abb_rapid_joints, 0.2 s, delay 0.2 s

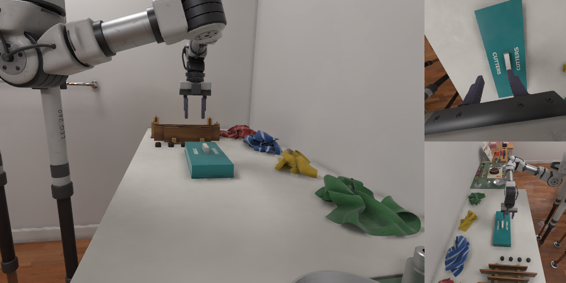R joints -9 108 -91 106 -74 85 1, 457 432 177, 1 0 -100, 92 40 1, 50. Torso joints 636. Base. Camera 727 -426 272, -22 95 -21, 97 23 4
MoveAbsJ [-9.5,107.6,-90.7,105.8,-73.7,84.9,0.9], vmax, fine, tool0;
g_MoveTo 50.4;
Set_torso [635.6];
Set_base [0.0,0.0,0.0];

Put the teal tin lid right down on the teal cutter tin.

Stop;
